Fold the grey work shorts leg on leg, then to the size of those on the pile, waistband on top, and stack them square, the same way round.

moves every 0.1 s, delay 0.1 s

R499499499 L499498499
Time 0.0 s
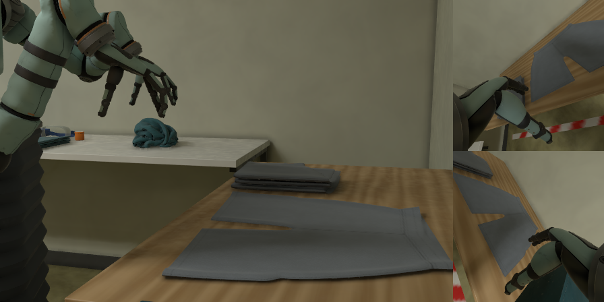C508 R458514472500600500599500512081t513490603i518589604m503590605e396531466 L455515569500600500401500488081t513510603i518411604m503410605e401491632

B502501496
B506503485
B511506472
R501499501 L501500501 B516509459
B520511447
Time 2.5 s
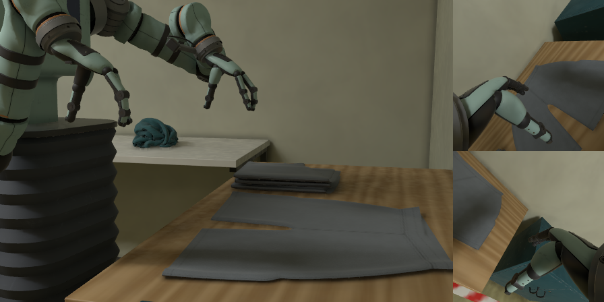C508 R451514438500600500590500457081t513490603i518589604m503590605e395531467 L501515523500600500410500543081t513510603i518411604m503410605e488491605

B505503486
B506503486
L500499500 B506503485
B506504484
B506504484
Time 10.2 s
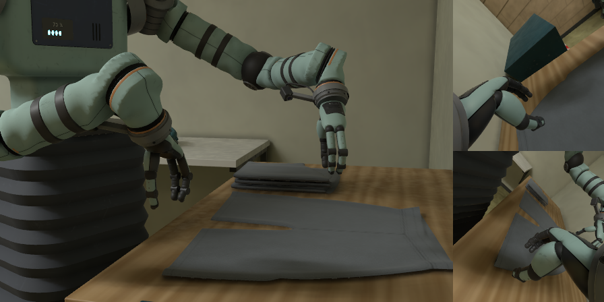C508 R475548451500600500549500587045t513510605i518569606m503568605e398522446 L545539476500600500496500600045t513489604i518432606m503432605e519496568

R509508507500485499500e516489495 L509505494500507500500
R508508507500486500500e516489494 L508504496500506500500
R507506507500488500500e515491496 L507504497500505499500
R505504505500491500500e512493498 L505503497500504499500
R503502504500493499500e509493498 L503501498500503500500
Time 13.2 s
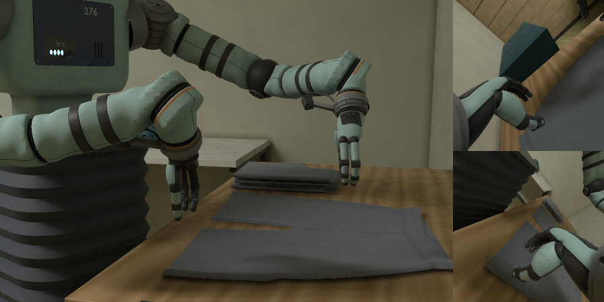C508 R481553455500600500520500598045t513510605i518569606m503568605e408523437 L551543473500600500510500600045t513489604i518432606m504432605e522501560

Re504512490 Le507511501
Re504512489 Le507511501
Re505512489 Le508511501
Re505512488 Le508512501
Re506511487 Le508512500
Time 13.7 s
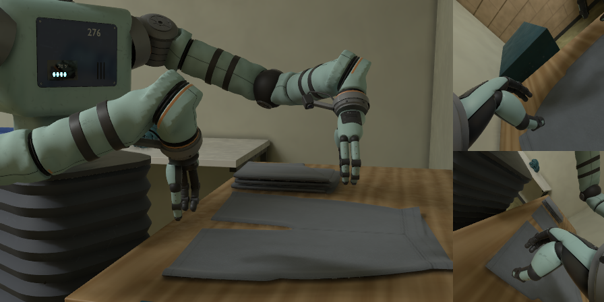C508 R481553455500600500520500598045t513510605i518569606m503568605e410530432 L551543473500600500510500600045t513489604i518432606m504432605e526507562

R499497500e506511487 Le508511500
Re506511488 Le508511500
Re506511488 Le508511499
Re507510487 Le508511499
Re507510487 L498498501e508512499
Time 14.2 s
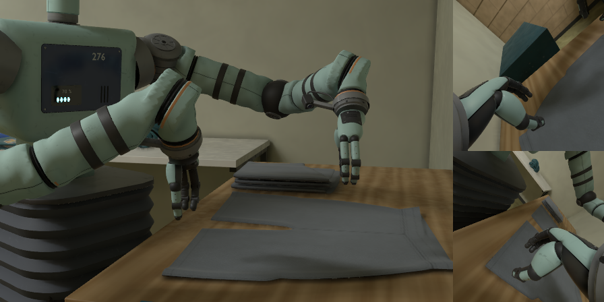C508 R481553455500600500520500598045t513510605i518569606m503568605e413536425 L552543473500600500510500600045t513489604i518432606m503432605e531513563

Re508510488 Le508511498
Re508510488 Le508511498
Re508510487 Le509511497
Re509510487 Le509511497
Re509510487 Le509511496
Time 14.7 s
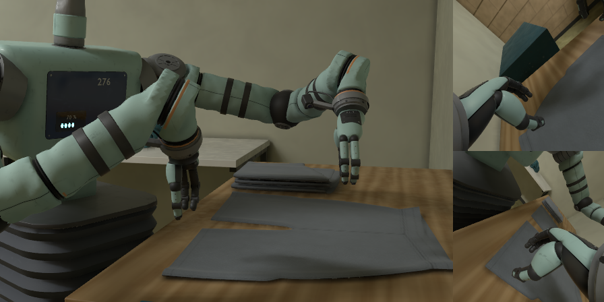C508 R481553455500600500520500598045t513510605i518569606m503568605e416542417 L551543473500600500510500600045t513489604i518432606m503432605e535519563

Re509509487 Le509512496
Re510509488 Le509512496
Re510509488 Le509511496
R498499501e510509488 Le509511495
Re511509488 Le509512495
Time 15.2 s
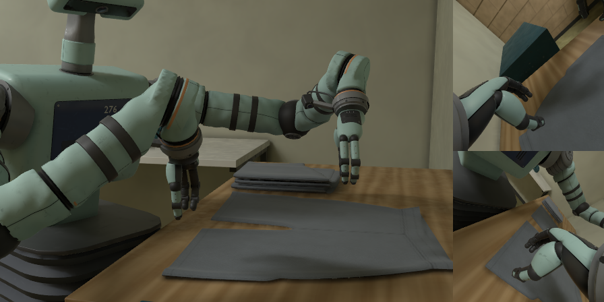C508 R481552455500600500520500598045t513510605i518569606m503568605e422547410 L551543473500600500510500600045t513489604i518432606m503432605e540525562

Re512509489 Le509513494
Re512509489 L498499500e508513494
R499499500e512508489 Le508512494
Re510507491 Le507511494
Re509506493 Le506509494
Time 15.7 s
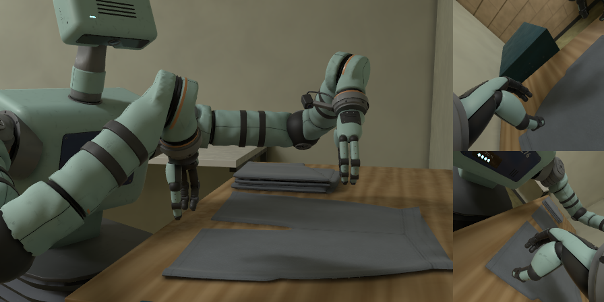C508 R481553455500600500520500598045t513510605i518569606m503568605e428551403 L551543473500600500510500600045t513489604i518432606m503432605e545531560

R499500501e507506494 Le505508494
Re507506495 L499500501e505509494
Re506506496 Le504508494
Re505505497 L499500500e504507495
Re504504497 Le503506495
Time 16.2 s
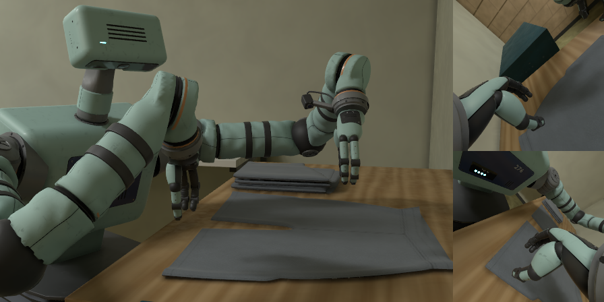C508 R481553455500600500520500598045t513510605i518569606m503568605e433553399 L551543473500600500510500600045t513489604i518432606m503432605e548536559

L499500500
R499500500e502504499 Le502504496
Re502505499
hold
hold
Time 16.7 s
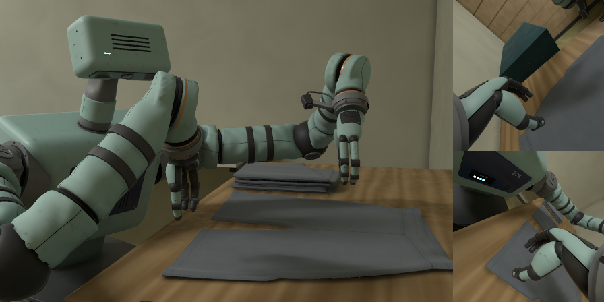C508 R481553455500600500520500598045t513510605i518569606m503568605e434554398 L551543473500600500510500600045t513489604i518432606m503432605e549537558

hold
hold
R499501500 L508501498
R499503500 L518504495500501500500
R499506501 L527507493500502500500
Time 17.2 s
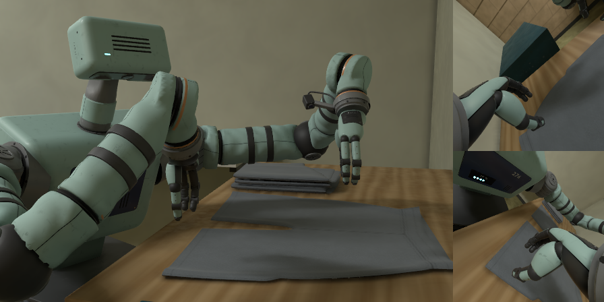C508 R481553455500600500520500598045t513510605i518569606m503568605e434554398 L553543473500600500510500600045t513489604i518432606m503432605e549537557

R499508501 L534510492500502499500
R499510501 L537514492500502499500
R499513501 L537518492500503499500
R499516501 L535522491500503499500
R499516501 L532524492500502499500
